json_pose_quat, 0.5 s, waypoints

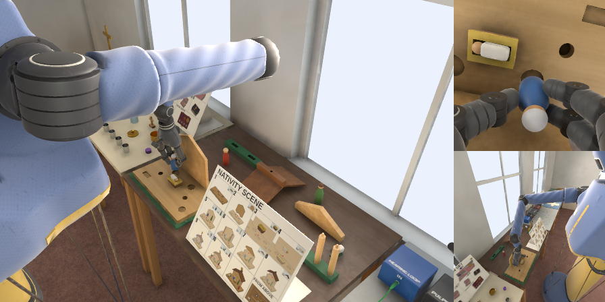R 621 106 93, 10 0 -99, 10 99 1, 23, tips 0 -21 176, 15 24 178, -15 25 178. Base. Camera -199 -813 1048, 63 49 -60, 61 -79 -1
{"arm": {"position": [0.621, 0.106, 0.093], "rotation": [0.050, 0.050, 0.997, 0.003], "gripper": 0.023, "thumb": [0.000, -0.021, 0.176], "index": [0.015, 0.024, 0.178], "middle": [-0.015, 0.025, 0.178]}, "base": [0.000, 0.000, 0.000]}

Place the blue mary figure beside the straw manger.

{"arm": {"position": [0.623, 0.106, 0.078], "rotation": [0.053, 0.054, 0.997, 0.003], "gripper": 0.008, "thumb": [0.000, -0.008, 0.171], "index": [0.015, 0.014, 0.175], "middle": [-0.015, 0.013, 0.174]}}
